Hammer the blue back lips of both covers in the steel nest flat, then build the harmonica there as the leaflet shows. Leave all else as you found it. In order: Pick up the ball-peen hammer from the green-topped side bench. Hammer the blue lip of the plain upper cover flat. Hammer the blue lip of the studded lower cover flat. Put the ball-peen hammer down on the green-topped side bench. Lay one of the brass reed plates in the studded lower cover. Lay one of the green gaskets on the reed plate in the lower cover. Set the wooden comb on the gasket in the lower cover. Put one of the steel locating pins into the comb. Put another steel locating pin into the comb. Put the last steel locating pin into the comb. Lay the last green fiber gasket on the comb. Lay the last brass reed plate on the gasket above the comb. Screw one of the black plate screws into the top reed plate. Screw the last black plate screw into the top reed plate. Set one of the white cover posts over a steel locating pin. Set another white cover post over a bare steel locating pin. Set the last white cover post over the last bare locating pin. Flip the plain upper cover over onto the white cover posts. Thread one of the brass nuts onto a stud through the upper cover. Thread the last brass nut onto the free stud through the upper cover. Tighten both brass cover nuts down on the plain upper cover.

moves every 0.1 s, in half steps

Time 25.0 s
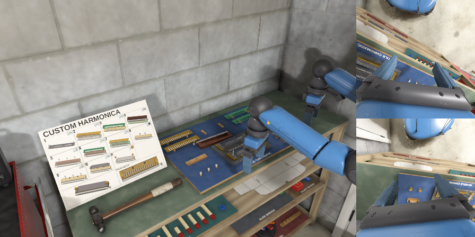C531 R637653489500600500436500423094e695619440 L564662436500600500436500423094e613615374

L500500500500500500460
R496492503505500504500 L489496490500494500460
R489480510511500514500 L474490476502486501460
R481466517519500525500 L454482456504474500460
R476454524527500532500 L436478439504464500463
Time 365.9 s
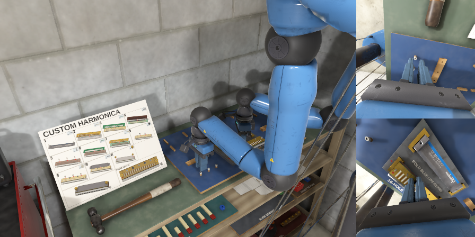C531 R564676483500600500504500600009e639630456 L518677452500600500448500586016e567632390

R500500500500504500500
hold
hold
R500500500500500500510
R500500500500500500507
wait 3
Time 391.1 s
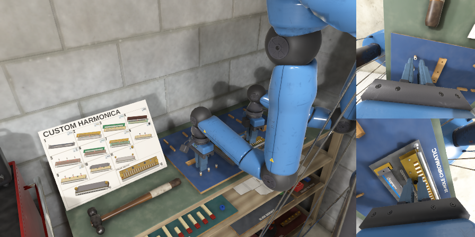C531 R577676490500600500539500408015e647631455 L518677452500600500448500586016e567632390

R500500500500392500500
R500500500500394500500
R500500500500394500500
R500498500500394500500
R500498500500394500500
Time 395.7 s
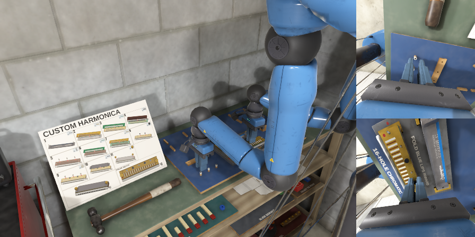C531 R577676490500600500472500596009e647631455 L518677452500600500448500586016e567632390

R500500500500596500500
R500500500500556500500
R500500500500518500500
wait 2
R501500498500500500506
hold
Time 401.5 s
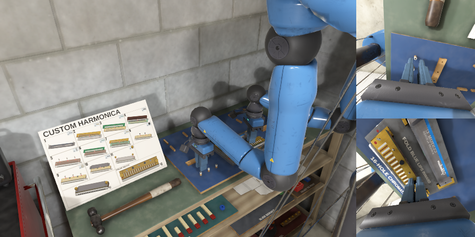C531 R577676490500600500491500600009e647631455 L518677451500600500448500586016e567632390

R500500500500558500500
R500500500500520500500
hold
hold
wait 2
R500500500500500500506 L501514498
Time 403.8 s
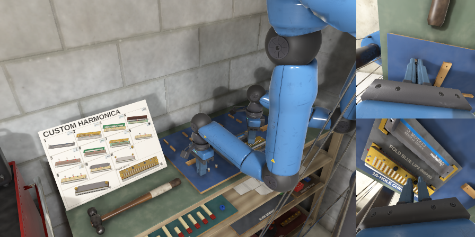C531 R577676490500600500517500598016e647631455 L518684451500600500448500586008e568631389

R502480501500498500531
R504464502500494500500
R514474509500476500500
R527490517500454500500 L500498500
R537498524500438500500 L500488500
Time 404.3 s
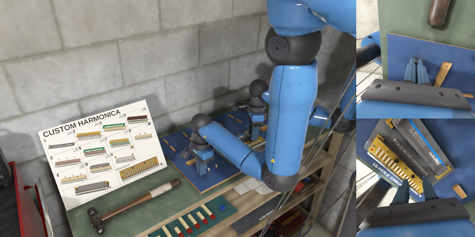C531 R580671492500600500498500600043e648631455 L518684451500600500448500586008e568631389

R542498529500428500500 L502474501
R545496530500424500500 L507456503
R546496528500422500500 L517446510
R546498528500422500500 L545458530
R545498530503422499500 L573478548
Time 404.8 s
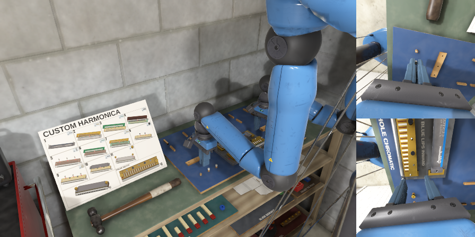C531 R592670500500600499433500574047e653632453 L524673455500600500448500586008e567632390

R545498530503422499500 L586490556
R544496529500422500500 L589494560
R546498528500422500500 L589494560
R546498528501422498500 L588494557
R544496529501420498500 L588494557
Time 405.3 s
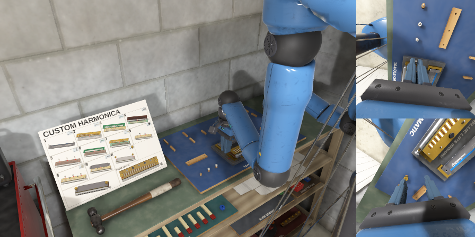C531 R604670508499600500401499516047e656632450 L545671469500600500448500586008e563632395

R544496529500420500500 L589492560
R546498528500422500500 L589492560
R545498530501422498500 L590494558
R545496530501422498500 L590496558
R544496529500422500500 L584500557
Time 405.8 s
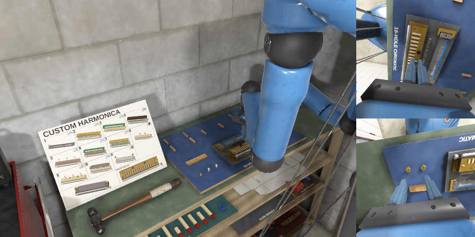C531 R618669517500600500421500438047e656632450 L572669486500600500448500586008e565631410

R544498528500422500500 L567502545
R543498527501422498500 L547502531
R539498525501422498500 L526502519
R536498522500422500500 L514502509
R534498521500422500500 L505500503
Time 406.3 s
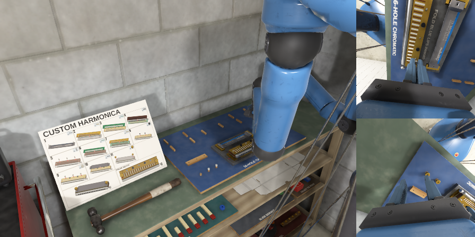C531 R629669524500600499484499401047e655632452 L584670494500600500448500586008e568629418

R532500522502422501500
R530500521503428499500
R527500517501436498500 L500500500
R521500512500452500500
R514500509500468500500
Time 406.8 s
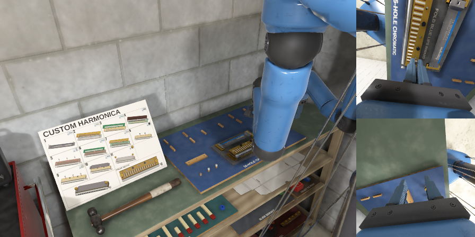C531 R637669529500600500545500411047e655632455 L584670494500600500448500586008e568629418

R506498505501484498500
hold
hold
R500500500500500500500
hold
L500500500
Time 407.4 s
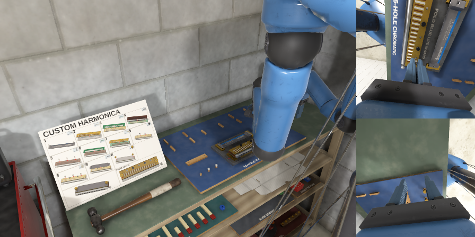C531 R638669530500600500552500414047e655632455 L584670494500600500448500586008e568629418

L500504500
L500508500
L500510500
L500510500
L500510500
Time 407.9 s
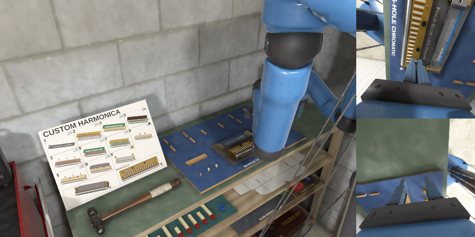C531 R638669530500600500551500414047e655632455 L584672495500600500448500586008e568629418

L500508500
L500506500
L501506498
L501506498
L500506500
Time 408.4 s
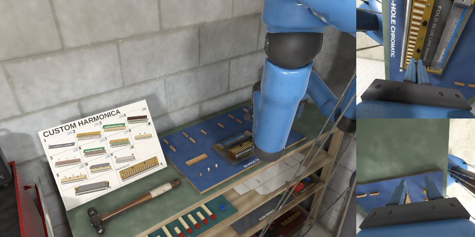C531 R638669530500600500551500414047e655632455 L584674494500600500448500586008e568629417

L500506500
L500504500
L500506500
L500506500
L498504499
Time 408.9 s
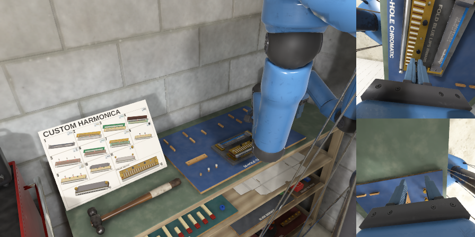C531 R638669530500600500551500414047e655632455 L584676494500600500448500586008e568629417

hold
L500500500
hold
L500500500500500500507
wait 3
L500496500
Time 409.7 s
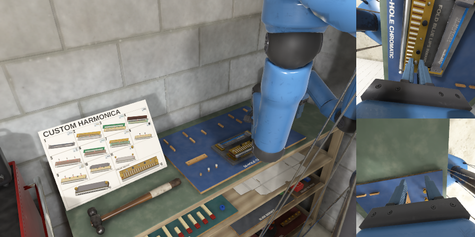C531 R638669530500600500551500414047e655632455 L584676494500600500448500586015e568629417

L500482500
L495468496
L468476478
L440492458
L425498449
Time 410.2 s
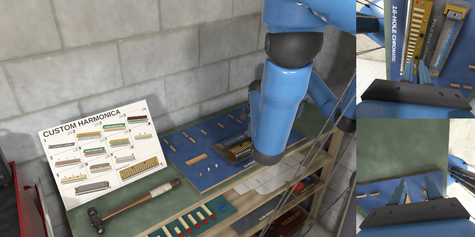C531 R638669530500600500551500414047e655632455 L577671490500600500448500586015e566630413

L419500446
L419502446
L420502445
L421502447
L419502446
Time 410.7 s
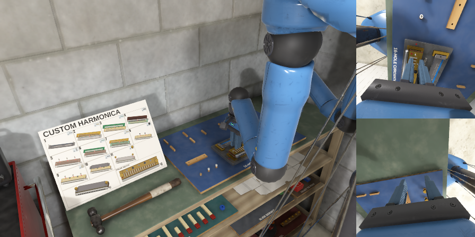C531 R638669530500600500551500414047e655632455 L555672475501600500448500586015e563632398

L419504446
L419506446
L421514447
L426520452
L443522462
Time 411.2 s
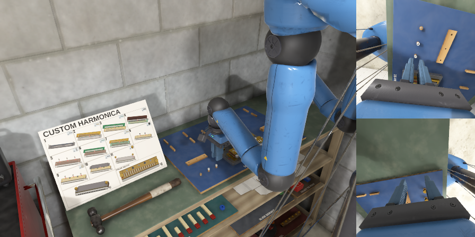C531 R638669530500600500551500414047e655632455 L535674462501600500448500586015e566632389

L461516475
L476510486
L488506492
hold
hold
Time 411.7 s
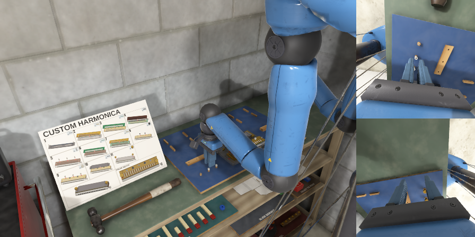C531 R638669530500600500551500414047e655632455 L527677456500600500448500586015e567631388

hold
hold
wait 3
L497516501
L497530501
L500530500
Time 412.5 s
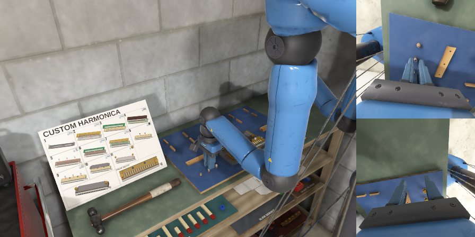C531 R638669530500600500551500414047e655632455 L527681457500600500448500586015e567631388

L500524500501500503500
L500512500
hold
L500500500
L500500500500500500496
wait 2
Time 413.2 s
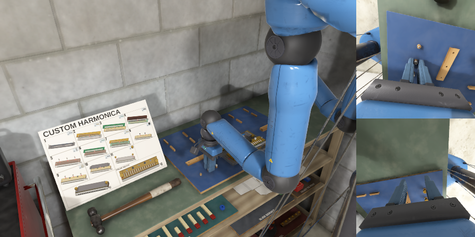C531 R638669530500600500551500414047e655632455 L527684456499600500448499586015e568631388

hold
hold
L500500500500500500497
hold
hold
hold
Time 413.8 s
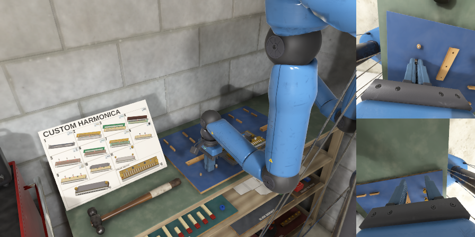C531 R638669530500600500551500414047e655632455 L527684457499600500448499586008e568631388

L500500500500500500497
hold
hold
L500488500
L502474501
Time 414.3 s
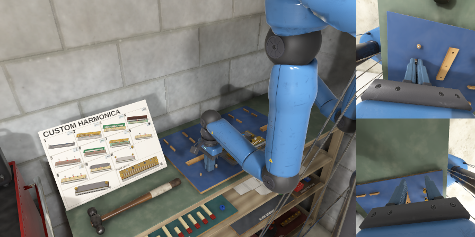C531 R638669530500600500551500414047e655632455 L527683457499600500448499586008e568631388

L505456503
L515446509
L544458529
L570476548
L582486556
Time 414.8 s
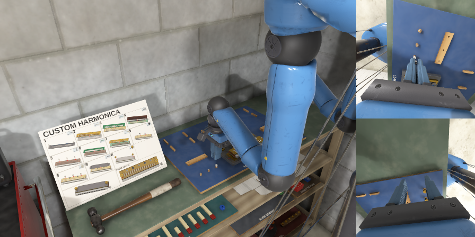C531 R638669530500600500551500414047e655632455 L536672463499600500448499586008e565632390

L587490559
L587490559
L585490558
L586492561
L584494557
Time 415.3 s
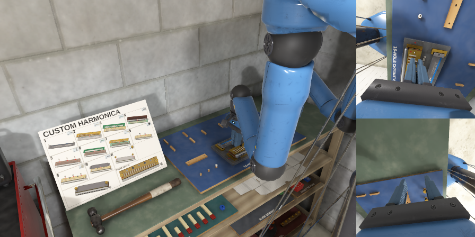C531 R638669530500600500551500414047e655632455 L560670479499600500448499586008e563632402

L567498545
L545504532
L526504519
L514502509
L505500503
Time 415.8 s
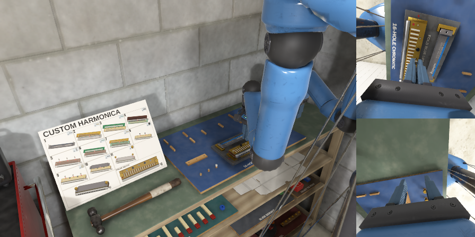C531 R638669530500600500551500414047e655632455 L571670487499600500448499586008e565631410

hold
L500500500
hold
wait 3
L500502500
L500506500
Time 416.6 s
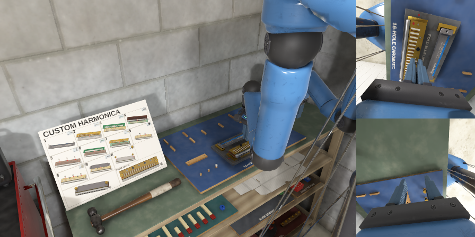C531 R638669530500600500551500414047e655632455 L571670487499600500448499586008e565631410

L500508500
L500508500
L500508500
L500508500501500498500
L500508500
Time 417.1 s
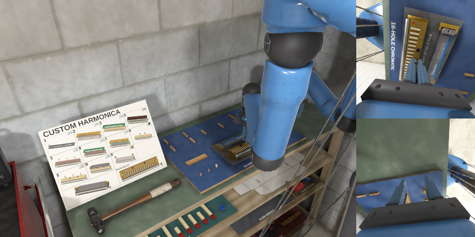C531 R638669530500600500551500414047e655632455 L571673487500600500448500586008e565631409

L500508500
L500506500
L500504500
L500504500
L500506500
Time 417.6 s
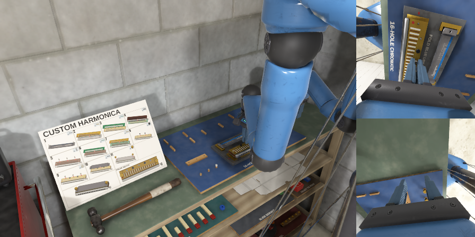C531 R638669530500600500551500414047e655632455 L571674487500600500448500586008e564631409

L500506500
L501508498
hold
L502502501
hold
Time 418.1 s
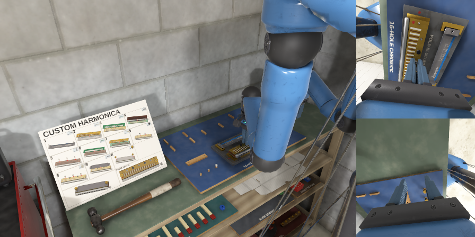C531 R638669530500600500551500414047e655632455 L572676487500600500448500586008e564631408

L500500500
hold
L500500500500500500507
hold
hold
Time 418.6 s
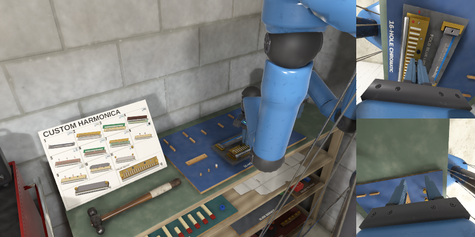C531 R638669530500600500551500414047e655632455 L572676487500600500448500586008e564631408

hold
hold
hold
L498490499
L498474499
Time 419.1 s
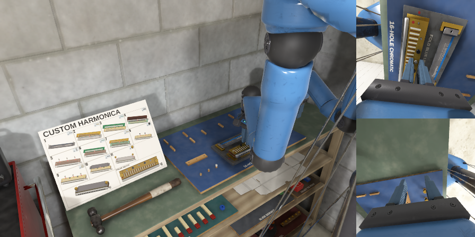C531 R638669530500600500551500414047e655632455 L571674487500600500448500586015e564631408

L485472489
L459482470
L437494455
L427500448
L424504446
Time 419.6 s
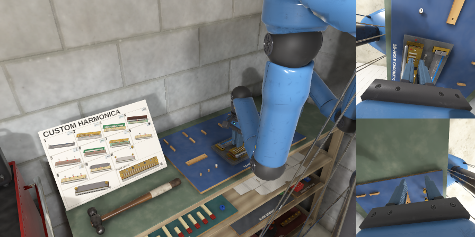C531 R638669530500600500551500414047e655632455 L557671477500600501448500586015e563632400

L424504446
L425508447
L427516448
L439522456
L457522469
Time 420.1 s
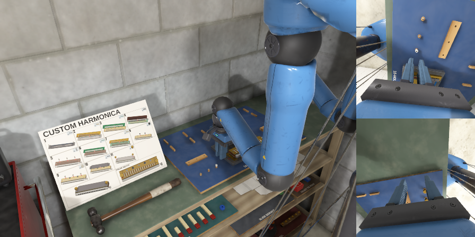C531 R638669530500600500551500414047e655632455 L538675463501600501448500586015e565632390

L475516484
L486510491
L493506497
hold
hold
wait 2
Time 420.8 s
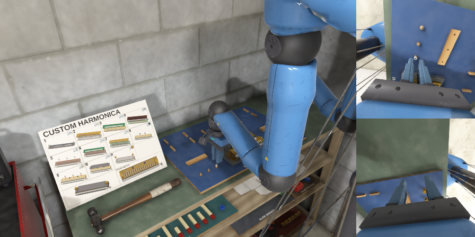C531 R638669530500600500551500414047e655632455 L536677462500600500448500586015e566632389

hold
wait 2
L501514498
L501528498
L500530500
L500524500
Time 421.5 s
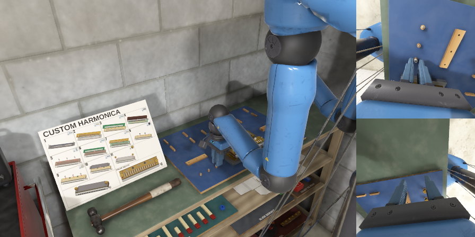C531 R638669530500600500551500414047e655632455 L536682462500600500448500586015e566631388

L500514500
L501504498
hold
L500498500500500500496
hold
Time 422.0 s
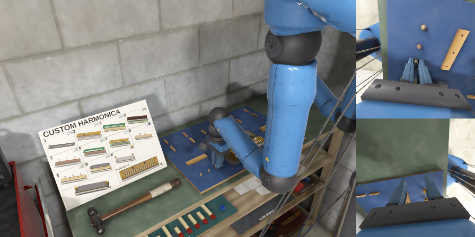C531 R638669530500600500551500414047e655632455 L536684462500600500448500586015e566631388

hold
hold
L500500500500500500497
hold
hold
hold
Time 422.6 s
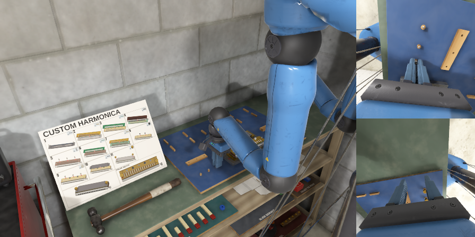C531 R638669530500600500551500414047e655632455 L536684462500600500448500586008e566631388

L500488500500500500497
L500474500
L504458502
L514446509
L539454530
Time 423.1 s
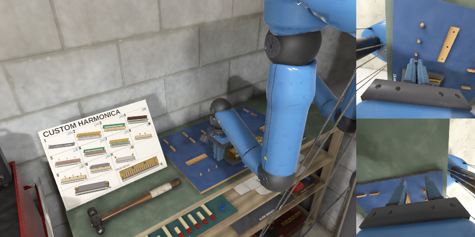C531 R638669530500600500551500414047e655632455 L537675462500600500448500586008e566632389

L565468550
L577478561
L577482561
L562492547
L543500531
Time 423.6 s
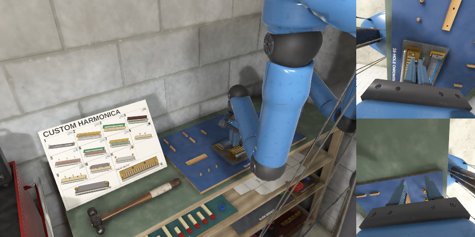C531 R638669530500600500551500414047e655632455 L557669478500600500448500586008e563632400

L525502518
L513502510
hold
hold
hold
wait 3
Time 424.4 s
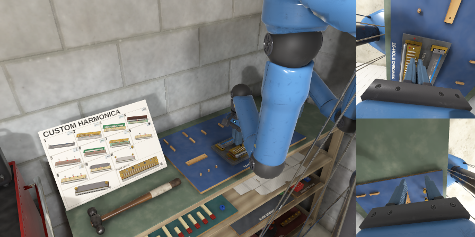C531 R638669530500600500551500414047e655632455 L559670480500600500448500586008e563631402

hold
L500502500
L500506500
L500508500
L500508500
L500508500
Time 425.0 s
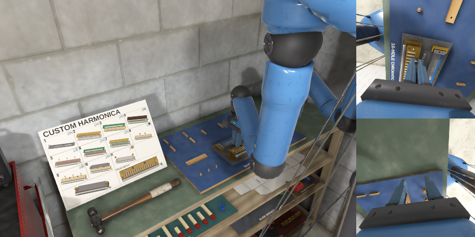C531 R638669530500600500551500414047e655632455 L559672480500600500448500586008e563632402

L500510500
L501508498
L501506498
L500506500
L500506500
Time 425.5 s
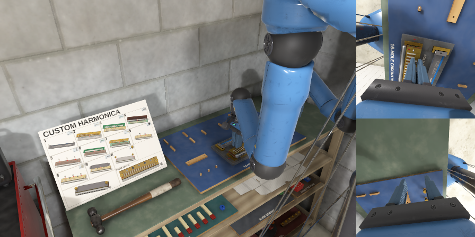C531 R638669530500600500551500414047e655632455 L559674480500600500448500586008e563632401

L500506500
L500506500
L500506500
L500506500
L500504500
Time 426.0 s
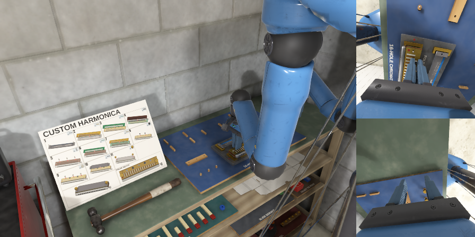C531 R638669530500600500551500414047e655632455 L559676480500600500448500586008e563632401

hold
hold
L500500500499500502507
hold
hold
hold
